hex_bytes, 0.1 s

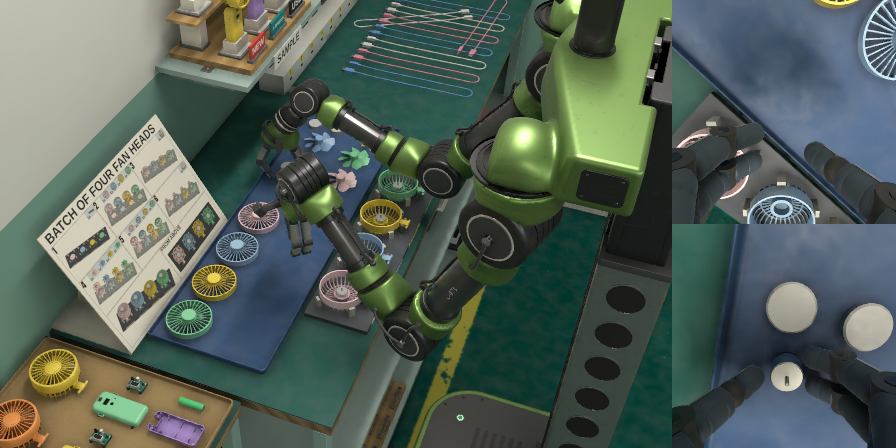R -128 1321 1605, 0 100 0, 100 0 -3, 29, tips 0 -23 146, 12 22 147, -12 23 146. L -80 1227 1273, 0 100 -1, -32 1 95, 30, tips 0 24 145, 12 -23 147, -12 -23 147. Base. Camera 1348, 0 68 73, 100 0 0

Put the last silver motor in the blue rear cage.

800800800800800800D80800800800800800800800800800800800800800800800C27800800800800800800800800800800800800
